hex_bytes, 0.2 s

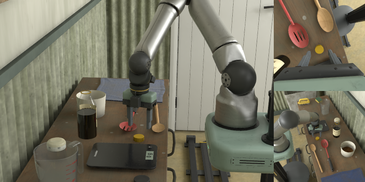R 11 624 1448, 0 100 0, 91 0 -41, 60. Camera 1486, 0 33 95, 100 0 0

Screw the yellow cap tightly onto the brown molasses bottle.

7F77FF83D800800800749
